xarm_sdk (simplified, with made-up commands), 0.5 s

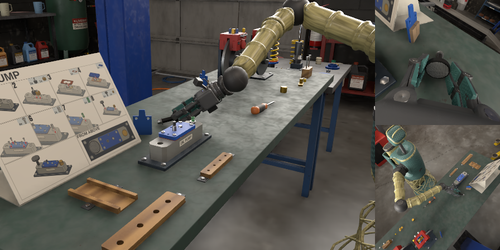R 802 -4 32, 76 30 -57, 37 -93 -1, 51. Camera 326 1094 453, 35 -87 -36, -93 -38 0
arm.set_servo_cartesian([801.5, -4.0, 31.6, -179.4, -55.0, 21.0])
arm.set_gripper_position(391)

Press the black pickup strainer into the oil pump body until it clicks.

arm.set_servo_cartesian([800.2, 7.2, 74.1, -179.4, -55.0, 20.9])
arm.set_gripper_position(317)
